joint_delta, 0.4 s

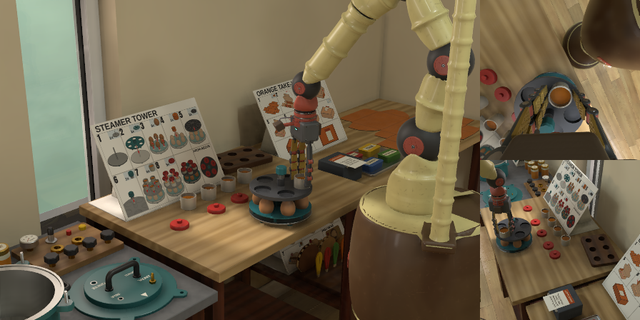R joints 19 -14 36 122 0 35 126, 359 -114 126, 0 0 -100, -58 82 -1, 56. Torso joints 226. Base. Camera 75 1824 928, 22 -91 -36, -97 -24 0

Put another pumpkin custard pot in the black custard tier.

R503488479497500537492505 B500500500
